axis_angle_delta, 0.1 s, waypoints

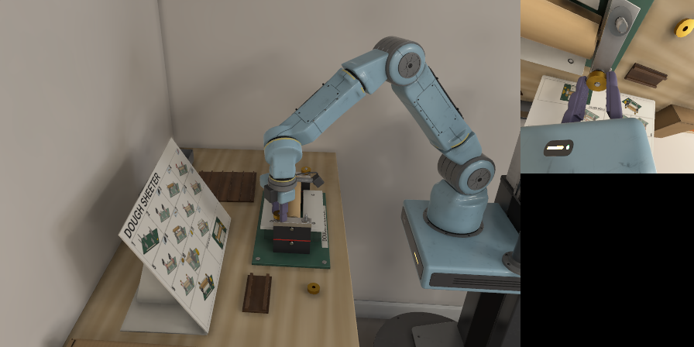R 554 201 127, -1 0 -100, -56 83 1, 27. Base. Camera 521 1126 783, 8 -86 -50, -100 -9 -1

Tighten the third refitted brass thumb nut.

position: 0.8 0.1 0.0; rotation: -0.02 -0.03 -1.00 28.5; gripper: 1.9
base: 0.0 0.1 0.0
